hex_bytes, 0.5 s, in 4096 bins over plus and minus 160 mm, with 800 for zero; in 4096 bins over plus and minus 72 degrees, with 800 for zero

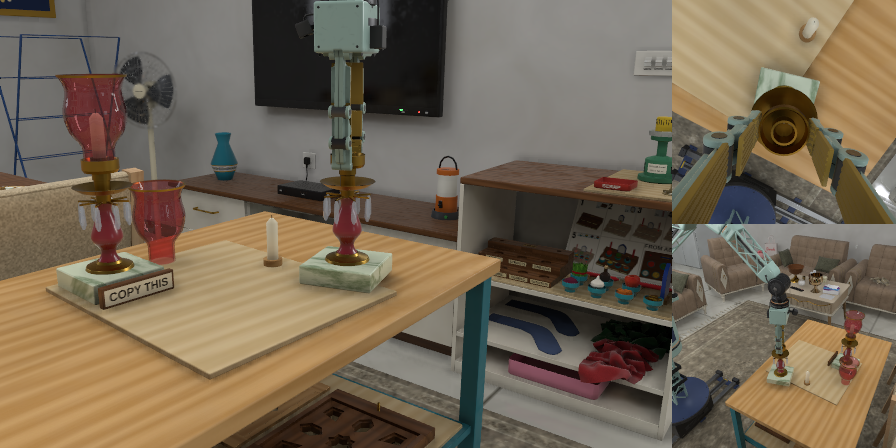R 20 156 1069, 0 100 0, 28 0 96, 58. Base. Camera 390, 0 26 97, 100 0 0

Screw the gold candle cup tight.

7FD7F48008008007809C7800800800
